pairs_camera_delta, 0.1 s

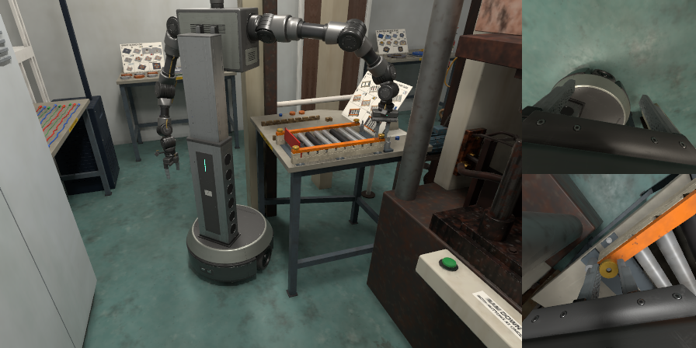R 576 -188 1571, 2 88 48, -98 -7 16, 29. L -561 -9 2099, 2 88 48, 28 -46 84, 110. Base. Camera 1549, -2 -88 -48

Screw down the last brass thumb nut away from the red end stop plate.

R: position x=-1 y=+0 z=+0 rotation rx=+0.7 ry=+26.7 rz=+14.6 grip=-9 | L: position x=+0 y=+0 z=+0 | base forward=+0 left=+0 turn_left=+0.0
